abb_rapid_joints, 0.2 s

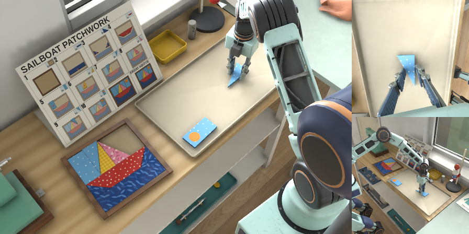R joints 15 55 -17 82 20 45 30, 550 -253 35, 0 0 -100, -94 -35 0, 33. Torso joints 346. Base. Camera -101 482 1177, 45 -33 -83, -59 -80 -1
MoveAbsJ [15.0,55.4,-17.2,82.3,20.3,45.2,29.9], vmax, fine, tool0;
g_MoveTo 33.3;
Set_torso [346.0];
Set_base [0.0,0.0,0.0];

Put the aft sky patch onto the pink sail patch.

MoveAbsJ [14.6,54.0,-17.5,82.8,20.0,46.2,30.2], vmax, fine, tool0;
g_MoveTo 30.4;
Set_base [-0.1,0.0,0.0];
